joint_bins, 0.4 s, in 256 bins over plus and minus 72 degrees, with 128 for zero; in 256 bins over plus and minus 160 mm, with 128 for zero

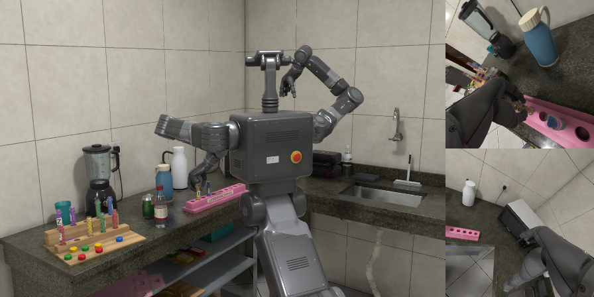R joints 125 64 -72 102 -88 106 -142, 393 -331 538, 0 0 -100, 100 0 0, 96, tips 15 -12 123, 21 106 124, 4 106 125, -13 107 122, -28 104 102. L joints 93 19 -116 99 72 -98 155, 445 141 103, -1 0 -100, -30 -95 0, 13, tips 14 -30 124, 23 -57 125, 6 -59 125, -11 -43 56, -22 -42 51. Torso joints 332. Base. Camera -1372 790 681, 90 -39 -19, -40 -92 -1

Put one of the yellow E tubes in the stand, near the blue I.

128 128 128 128 128 128 128 255 128 128 128 128 128 128 128 128 128 128 128 128 128 128 128 128 128 128 128 128 128 128 0 128 128 128 128 128 128 128 128 128 128 128 128 128 128 128 128 128 128 128
